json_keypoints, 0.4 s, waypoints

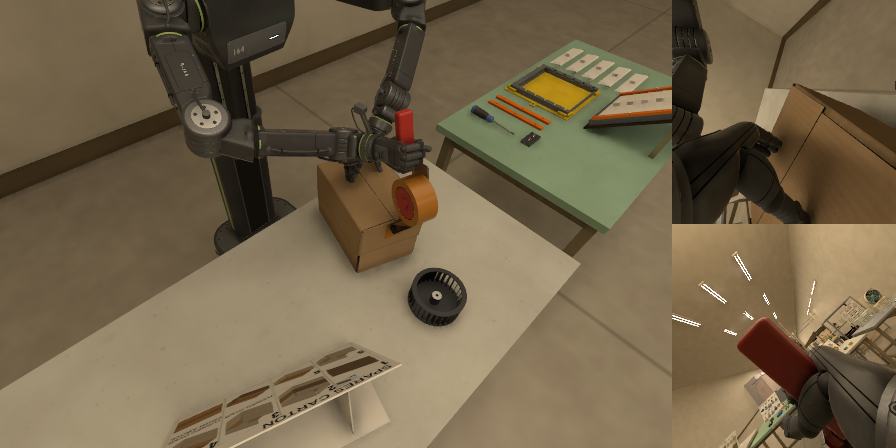R 694 0 413, 63 77 13, 72 -63 28, 0, tips -7 20 100, 16 25 67, 5 25 67, -7 23 66, -16 26 67. L 520 18 201, 40 -16 -90, 34 94 -1, 81, tips 7 6 104, 14 -88 104, 3 -86 105, -10 -87 102, -23 -85 87. Base. Camera 963 -576 893, -42 46 -78, 71 70 4
{"right": {"points": [618.8, -92.5, 397.3, 686.6, 6.1, 410.3, 701.0, -6.5, 416.0], "thumb": [-7.3, 20.0, 99.9], "index": [16.0, 25.3, 66.7], "middle": [4.8, 24.6, 66.7], "ring": [-7.2, 22.7, 66.0], "little": [-16.1, 25.5, 66.7]}, "left": {"points": [472.1, 36.6, 309.6, 537.4, 64.9, 200.6, 503.1, -29.7, 202.0], "thumb": [7.4, 6.1, 103.8], "index": [13.7, -88.1, 104.3], "middle": [3.0, -86.2, 105.5], "ring": [-10.1, -86.8, 102.1], "little": [-23.2, -85.1, 87.3]}, "base": [0.0, 0.0, 0.000]}

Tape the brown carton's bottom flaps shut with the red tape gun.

{"right": {"points": [578.0, -77.1, 404.6, 643.9, 22.3, 421.5, 657.4, 9.9, 429.5], "thumb": [-6.6, 24.1, 99.6], "index": [15.9, 25.3, 62.3], "middle": [5.2, 24.9, 61.0], "ring": [-7.2, 21.0, 58.9], "little": [-13.3, 22.8, 59.3]}, "left": {"points": [474.1, 35.1, 299.9, 538.9, 64.6, 191.2, 505.0, -29.4, 191.3], "thumb": [12.4, 6.0, 105.0], "index": [17.7, -86.0, 105.5], "middle": [3.9, -86.2, 105.4], "little": [-23.6, -85.7, 87.3]}}
